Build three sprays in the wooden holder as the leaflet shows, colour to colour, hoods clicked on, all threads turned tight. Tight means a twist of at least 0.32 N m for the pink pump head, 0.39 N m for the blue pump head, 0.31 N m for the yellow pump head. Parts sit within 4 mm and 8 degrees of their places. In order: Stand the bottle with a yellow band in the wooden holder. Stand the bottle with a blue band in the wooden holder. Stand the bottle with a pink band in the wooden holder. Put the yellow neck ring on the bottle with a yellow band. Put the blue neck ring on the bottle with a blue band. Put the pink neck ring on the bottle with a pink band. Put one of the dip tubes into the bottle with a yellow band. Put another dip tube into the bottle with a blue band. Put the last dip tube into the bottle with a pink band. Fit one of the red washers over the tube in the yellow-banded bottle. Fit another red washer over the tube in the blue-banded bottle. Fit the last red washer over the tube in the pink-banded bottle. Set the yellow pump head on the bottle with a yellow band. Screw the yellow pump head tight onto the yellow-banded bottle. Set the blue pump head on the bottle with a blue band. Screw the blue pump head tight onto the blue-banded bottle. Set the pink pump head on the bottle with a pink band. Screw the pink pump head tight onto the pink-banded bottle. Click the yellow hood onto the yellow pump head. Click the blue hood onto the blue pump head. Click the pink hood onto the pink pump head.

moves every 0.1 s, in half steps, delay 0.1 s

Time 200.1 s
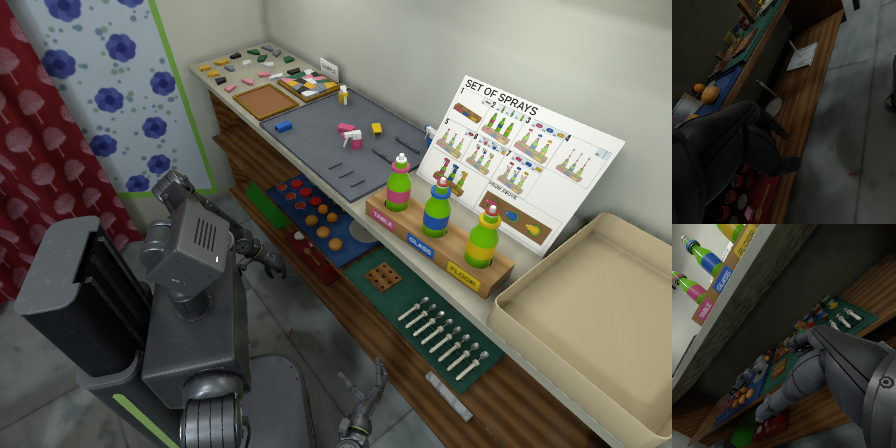C545 R506740358466500594594500534080t513490603i518589604m503590605r489590602l476588586e447743256 L434793472500600500400500508017t513482604i513440605m505464562r492466556l482467550e372688474

R500552500e500552500 L500552500e498554498
R500552500e500552500 L500552500e500552500
R500550500e500550500 L500548500e500550500
R500546498e502548498 L500546498e500546500
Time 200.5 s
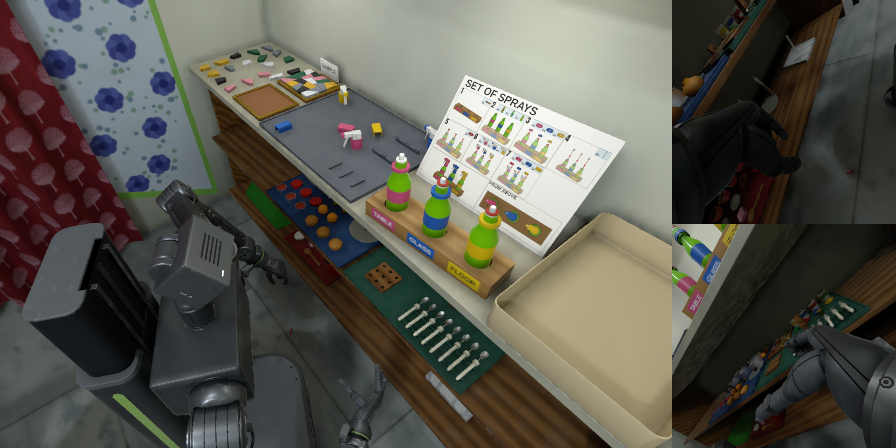C545 R506749358466500594594500534080t513490603i518589604m503590605r489590602l476588586e447752256 L434803472500600500400500508017t513482604i513440605m505464562r492466556l482467550e372698474

R500540498e505544495 L500540498e500540500
R500532498e507538493 L500532500e500532500
R498526500e505528495 L498524500e500526500
R498518500e502518498 L500516500e500518500
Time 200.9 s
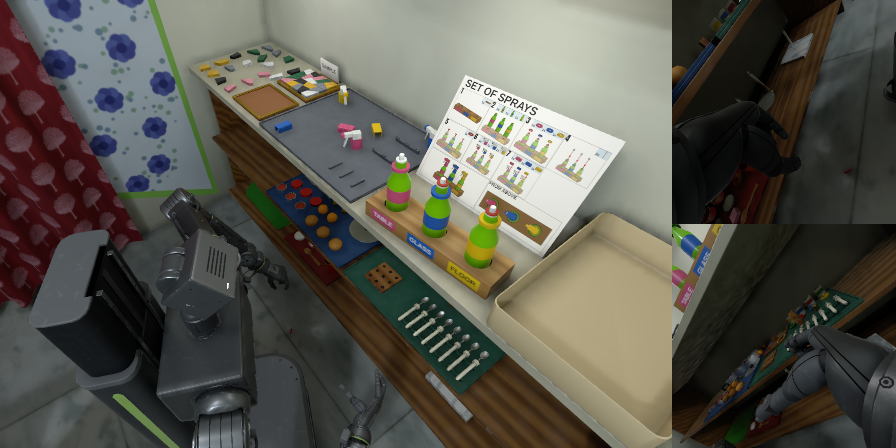C545 R506756358466500594594500534080t513490603i518589604m503590605r489590602l476588586e448759255 L434809472500600500400500508017t513482604i513440605m505464562r492466556l482467550e371704474

Le500510500
Le500504500
Le500502500
Le500502500
